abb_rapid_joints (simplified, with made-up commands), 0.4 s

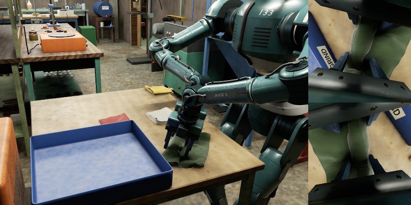R joints 66 14 -100 102 50 -87 44, 379 -7 22, 24 -9 -97, 74 -63 24, 56. L joints 74 30 -104 98 69 -56 -59, 444 62 23, 12 -22 -97, -72 65 -24, 63. Torso joints 435. Base. Camera 891 757 518, -43 -83 -37, -89 45 2
T_ROB_R: MoveAbsJ [65.8,13.7,-100.0,102.2,49.9,-86.7,44.0], v10, fine, tool0;
T_ROB_R: g_MoveTo 55.7;
T_ROB_L: MoveAbsJ [74.2,30.5,-104.1,98.0,69.1,-56.3,-58.5], v10, fine, tool0;
T_ROB_L: g_MoveTo 62.7;
Set_torso [435.2];
Set_base [0.0,0.0,0.0];

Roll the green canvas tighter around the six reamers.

T_ROB_R: MoveAbsJ [65.7,13.3,-100.4,102.0,49.4,-87.1,44.4], v10, fine, tool0;
T_ROB_R: g_MoveTo 64.7;
T_ROB_L: MoveAbsJ [74.1,30.8,-104.1,98.3,68.7,-55.9,-58.5], v10, fine, tool0;
Set_base [0.1,0.0,0.0];
